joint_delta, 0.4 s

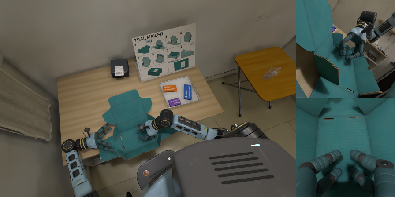R joints -2 19 -38 117 36 -73 53, 335 27 829, 12 60 -79, 98 -19 0, 14, tips 19 -15 131, 19 15 131, -19 15 131, -19 -14 131. L joints 12 27 -8 67 111 -103 23, 397 173 882, -19 -98 -8, -79 11 60, 112, tips 18 94 113, 19 -95 113, -19 -92 115, -19 94 113. Torso joints 734. Base. Camera 152 75 1701, 38 -20 -90, -48 -87 -1

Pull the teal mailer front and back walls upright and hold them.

R496501499489501512492499t500500500i500499500m500508502r500488504 L506459473502503503539500t500500500i500500500m500497497r500501499 B500500500
